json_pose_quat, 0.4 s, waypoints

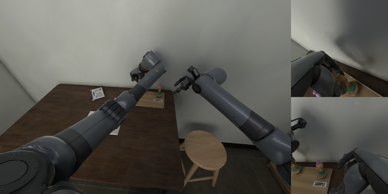R 699 52 142, -9 62 -78, 100 3 -8, 31, tips 17 13 124, 26 79 125, 6 44 75, -13 40 67. L 732 306 99, 0 0 -100, -27 -96 0, 9, tips 16 -28 123, 25 -63 125, 6 -45 63, -14 -43 56. Base. Head 21 41. Camera 129 30 553, 70 26 -66, 35 -94 0
{"right": {"position": [0.699, 0.052, 0.142], "rotation": [0.263, -0.666, -0.669, -0.199], "gripper": 0.031, "thumb": [0.017, 0.013, 0.124], "index": [0.026, 0.079, 0.125], "middle": [0.006, 0.044, 0.075], "ring": [-0.013, 0.040, 0.067]}, "left": {"position": [0.732, 0.306, 0.099], "rotation": [0.001, 0.990, -0.139, 0.003], "gripper": 0.009, "thumb": [0.016, -0.028, 0.123], "index": [0.025, -0.063, 0.125], "middle": [0.006, -0.045, 0.063], "ring": [-0.014, -0.043, 0.056]}, "base": [0.000, 0.000, 0.000], "head": [0.360, 0.722]}

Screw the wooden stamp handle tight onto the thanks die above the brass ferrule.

{"right": {"gripper": 0.032, "middle": [0.006, 0.043, 0.075], "ring": [-0.013, 0.040, 0.066]}, "left": {"position": [0.732, 0.307, 0.101], "gripper": 0.000, "thumb": [0.023, -0.059, 0.111], "index": [0.022, -0.033, 0.110], "middle": [0.006, -0.044, 0.064], "ring": [-0.013, -0.043, 0.056]}, "head": [0.362, 0.720]}
